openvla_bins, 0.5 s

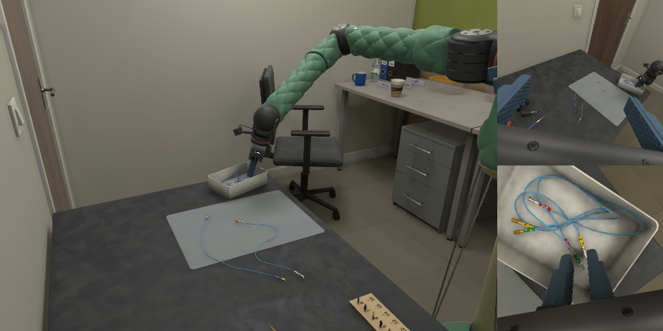R 8 24 1401, -25 86 45, 8 -44 89, 17. L 365 -127 569, -86 11 50, 45 -32 83, 110. Camera 637, -2 -91 -41

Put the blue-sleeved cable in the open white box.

138 100 63 126 122 126 80 129 128 128 128 128 128 255
